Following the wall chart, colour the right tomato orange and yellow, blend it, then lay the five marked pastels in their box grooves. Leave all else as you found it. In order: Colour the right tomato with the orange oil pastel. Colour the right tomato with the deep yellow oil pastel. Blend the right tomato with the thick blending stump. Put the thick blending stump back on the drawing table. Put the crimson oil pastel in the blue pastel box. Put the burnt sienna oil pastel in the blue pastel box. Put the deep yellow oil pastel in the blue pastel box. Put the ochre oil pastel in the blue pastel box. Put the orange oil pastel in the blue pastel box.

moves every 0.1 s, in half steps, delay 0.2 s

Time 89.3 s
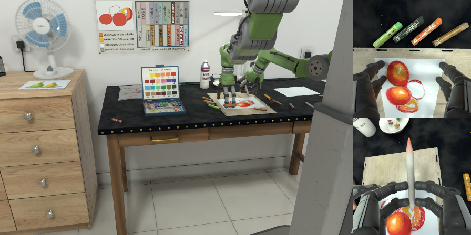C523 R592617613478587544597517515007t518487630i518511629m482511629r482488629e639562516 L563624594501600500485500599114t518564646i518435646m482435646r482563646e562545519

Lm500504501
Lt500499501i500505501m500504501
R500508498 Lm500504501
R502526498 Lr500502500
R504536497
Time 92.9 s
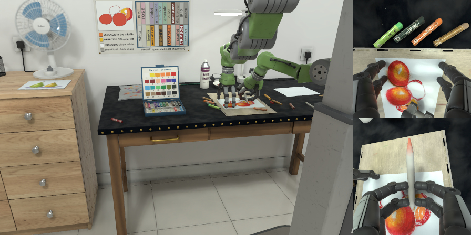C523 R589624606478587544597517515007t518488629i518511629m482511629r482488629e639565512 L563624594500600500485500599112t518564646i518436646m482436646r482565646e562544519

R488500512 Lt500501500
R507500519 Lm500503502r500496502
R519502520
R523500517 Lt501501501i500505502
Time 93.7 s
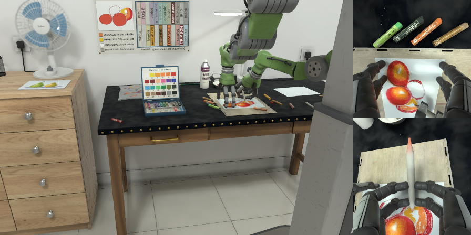C523 R590624612478587544597517515007t518488629i518511629m482511629r482488629e638563516 L563624594501600500485500599113t519565647i518436647m482436647r482564647e562544519

R508496501 Lt500499500
R502492500
R500498500
R498504498
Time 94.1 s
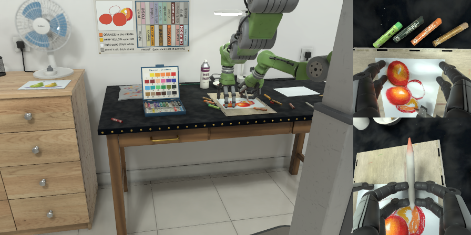C523 R592624612478587544597517515007t518488629i518511629m482511629r482488629e639564515 L562624594500600500485500599113t519564647i518436647m482436647r482564647e562544519

R494504497 Lt499499500
R487502496 Lr500496501
R479502497
R475502493 Lt500499500m500503500
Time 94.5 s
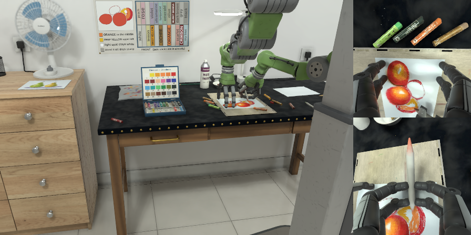C523 R591624612478587544597517515007t518488629i518511629m482511629r482488629e639564515 L563624594501600500485500599113t518564647i518436647m482436647r482564647e562544519

R474502486
R477502477 Li500506501
R493500477
R510500482
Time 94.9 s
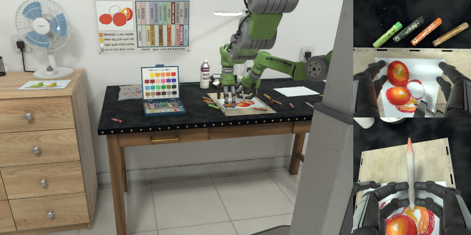C523 R586624610478587544597517515007t518488629i518511629m482511629r482488629e637563515 L563624594500600500485500599112t518564647i518436647m482436647r482564647e562544519

R520502485
R524502484
R522500485
R517500490 Lt501499500
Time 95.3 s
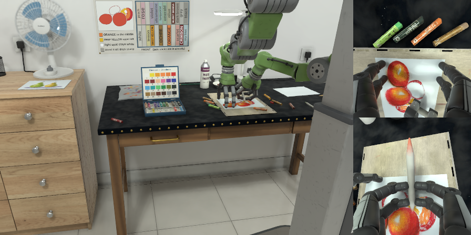C523 R588624606478587544597517515007t518488629i518511629m482511629r482488629e640565510 L563624594500600500485500599112t518564647i518436646m482436646r482564647e562544519

R504502499
R491502509
R482502513 Lr500495501
R480500513
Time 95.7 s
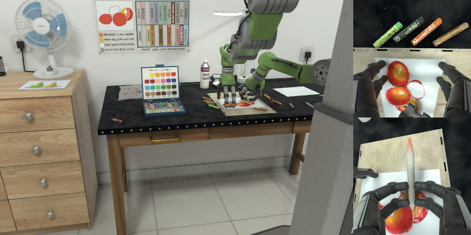C523 R590624605478587544597517515007t518488629i518511629m482511629r482488629e640565510 L563624594500600500485500599111t519563647i518436646m482437646r482564647e562544519

R480500513
R484500514 Lt500501500m500502501
R501502518
R515500520
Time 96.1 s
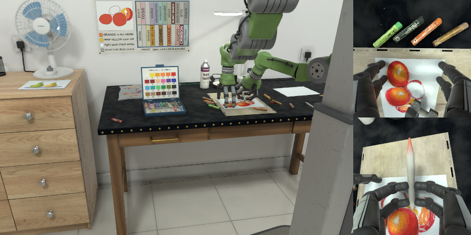C523 R586624608478587544597517515007t518488629i518511629m482511629r482488629e638563514 L563624594500600500485500599111t519563646i518436646m482436646r482564646e562544519

R522500515
R523500507 Lt499501500
R521500503
R516500502
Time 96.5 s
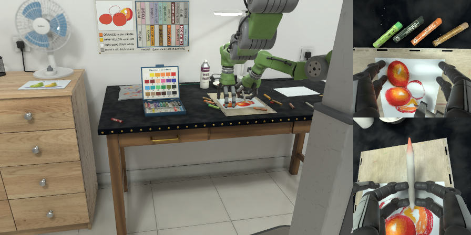C523 R589624612478587544597517515007t518488629i518511629m482511629r482488629e638563516 L563624594500600500485500599111t519563647i518436646m482436647r482564646e562544519

R508496501
R502494500
R500498500
R500504498 Li500506502
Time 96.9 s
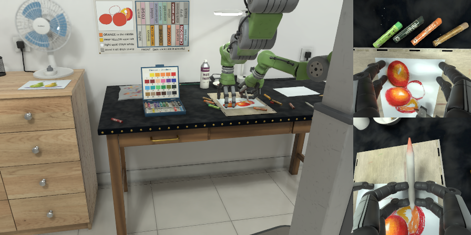C523 R592624612478587544597517515007t518488629i518511629m482511629r482488629e639563515 L563624594501600500485500599112t518564647i518436646m482436647r482564646e562544519

hold
hold
Lt501500500
hold
